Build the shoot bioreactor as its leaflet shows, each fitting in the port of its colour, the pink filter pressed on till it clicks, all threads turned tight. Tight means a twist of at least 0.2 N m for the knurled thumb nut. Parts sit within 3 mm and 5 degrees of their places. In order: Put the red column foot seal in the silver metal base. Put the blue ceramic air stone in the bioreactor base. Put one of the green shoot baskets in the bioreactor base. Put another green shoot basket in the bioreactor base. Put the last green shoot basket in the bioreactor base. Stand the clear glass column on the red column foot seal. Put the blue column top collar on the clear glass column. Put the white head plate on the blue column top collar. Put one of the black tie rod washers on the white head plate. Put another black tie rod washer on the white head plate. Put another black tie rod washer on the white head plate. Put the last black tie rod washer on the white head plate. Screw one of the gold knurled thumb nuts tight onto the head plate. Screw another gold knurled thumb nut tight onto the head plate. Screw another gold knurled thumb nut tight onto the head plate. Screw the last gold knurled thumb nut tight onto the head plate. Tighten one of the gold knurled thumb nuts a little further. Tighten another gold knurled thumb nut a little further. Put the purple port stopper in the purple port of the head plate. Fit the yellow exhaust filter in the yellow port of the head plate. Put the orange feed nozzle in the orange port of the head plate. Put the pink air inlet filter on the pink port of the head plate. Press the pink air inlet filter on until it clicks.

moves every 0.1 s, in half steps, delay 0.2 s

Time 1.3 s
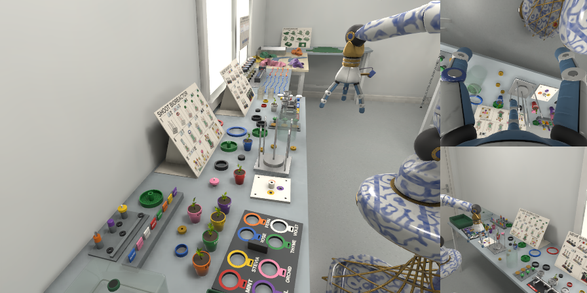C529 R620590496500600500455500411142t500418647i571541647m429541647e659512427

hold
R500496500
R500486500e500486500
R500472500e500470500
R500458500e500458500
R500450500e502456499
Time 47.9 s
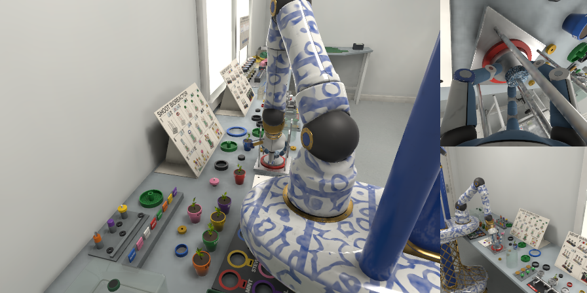C529 R552635477516587546529452582049t500468645i530513646m470514646e542501430

Rt500491501i500502500
R500498500t500492501
Rt500496501
Rt500502500
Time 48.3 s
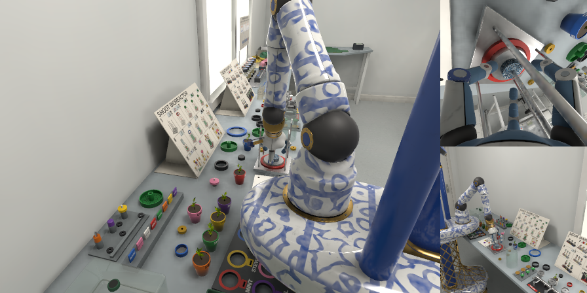C529 R552634477516588546529452583066t500459646i536520647m464521647e542500430

Rt500504500
hold
hold
hold
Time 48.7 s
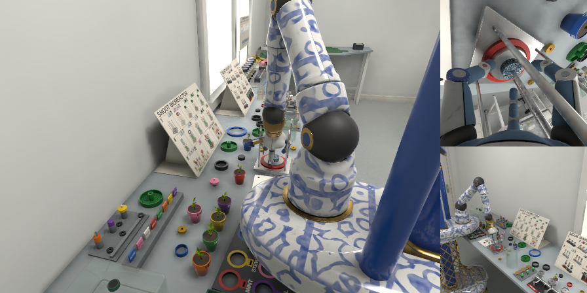C529 R552634477516588546529452583067t500458647i536521647m464521647e542500429

R500472500
R500440500
R501408497
R500392500499500498500
R498394501
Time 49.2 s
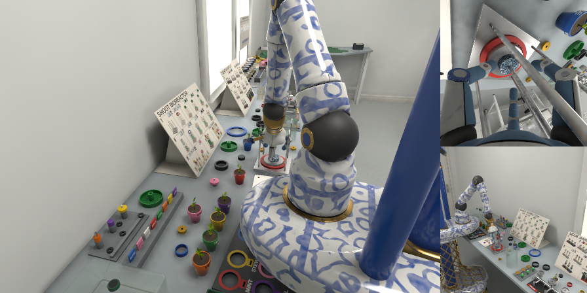C529 R552626477516588546529452583067t500459647i536521647m464521647e540493419

R495404503500500500500
R497408504e435486410
R496396502e452488408
R490390494497494495500t500497500i503501500m498501500e460490406
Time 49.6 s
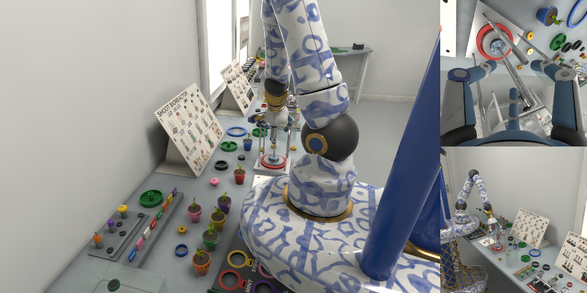C529 R552605477515588545529452583067t500459647i536521647m464521647e528486399

R456412481491476487500t500491500i508504500m493504500
R420448470484456479500t500486500i512507500m488507500
R396484463479444475500t500483500i515509500m485509500
R389506458478438476500
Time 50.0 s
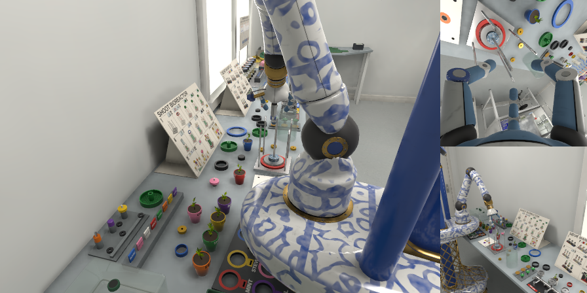C529 R546587475514589543518455588076t500453647i540523647m460523647e521484381

R388518456476434477500
R387524455477430478500
R388530456478430480500
R389534455479430482500
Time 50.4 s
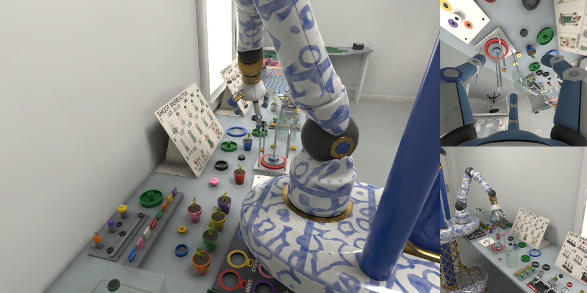C529 R523588466512593534470471591105t500439647i552530647m448530647e517486376

R390536457478428485500
R390538457478428489500e476514515
R390538457479428491500
R389540455479428491500
